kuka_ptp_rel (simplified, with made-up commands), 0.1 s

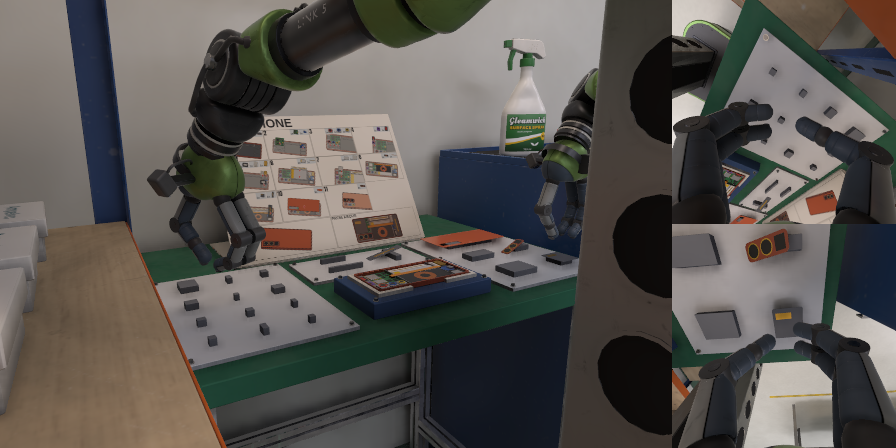R joints 36 -19 97 32 -103 53, 274 -294 62, 0 0 -100, 2 -100 0, 19, tips 0 -18 144, 12 18 146, -12 18 146. L joints 16 -32 109 -14 -39 -159, 296 300 85, 0 0 -100, 87 49 0, 22, tips 0 20 130, 12 -19 131, -12 -19 131. Torso joints 824. Base. Camera -282 428 271, 87 -44 -23, -46 -89 -2

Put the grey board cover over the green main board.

R: PTP_REL {A1 0.00, A2 0.10, A3 -0.37, A4 -0.03, A5 0.22, A6 -0.14}
R: GRIP(30.1)
L: PTP_REL {A1 -0.03, A2 0.00, A3 0.00, A4 -0.03, A5 -0.01, A6 0.05}
L: GRIP(22.4)
